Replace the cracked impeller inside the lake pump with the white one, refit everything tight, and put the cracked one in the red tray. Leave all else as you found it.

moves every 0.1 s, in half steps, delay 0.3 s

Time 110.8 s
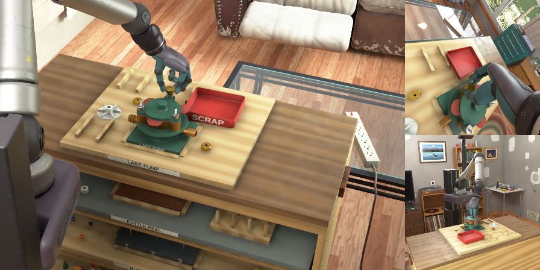C537 R488745626490599496594511533019t516530624i524563625m506564625r490541557l479540552e411640566

R498498496503396501500
R498498496503396501500e650528446
R499498498504386503500
R499498498504370503500
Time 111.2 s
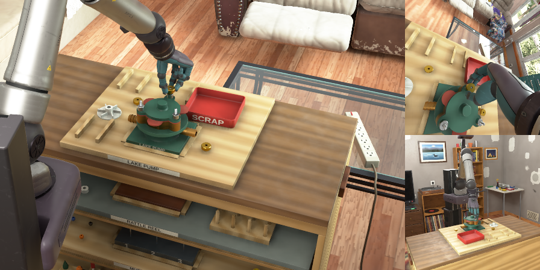C537 R488745626495599491556511582019t515530624i524563625m506564625r490542556l478541551e435631550

R499496498504356503500
R500496496504348503500
R500496496504346503500
R500496496503346501500
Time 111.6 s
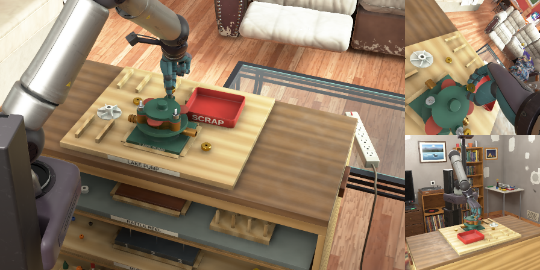C537 R488745626501599489493511599019t515529624i524562625m506564625r490543556l478542551e459634538

R500498496501346502500
R499498494500344500500
R499498494500344500500
R499498494500344500500
